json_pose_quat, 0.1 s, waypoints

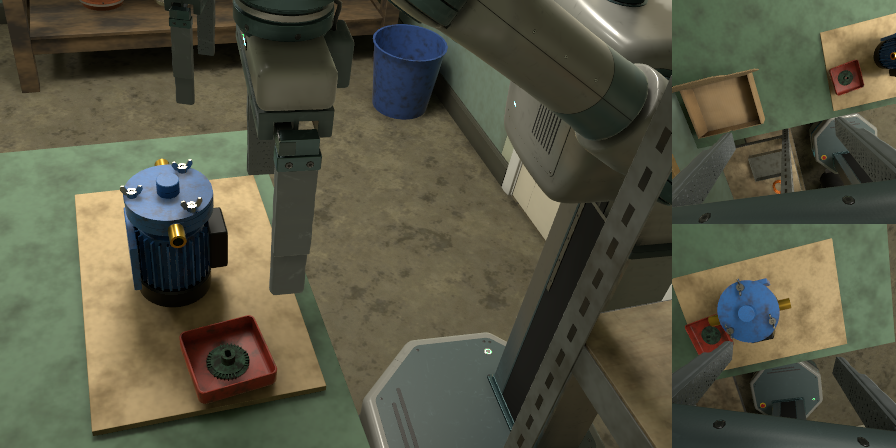R 650 -70 1195, 0 0 -100, -28 -96 0, 128. L 620 452 1374, 0 0 -100, 0 -100 0, 128. Camera 698 886 1761, -21 -72 -66, -97 20 9
{"right": {"position": [0.650, -0.070, 1.195], "rotation": [0.001, -0.990, 0.141, 0.000], "gripper": 0.128}, "left": {"position": [0.620, 0.452, 1.374], "rotation": [0.000, 1.000, -0.001, -0.001], "gripper": 0.128}}

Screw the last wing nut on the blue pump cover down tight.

{"done": true}
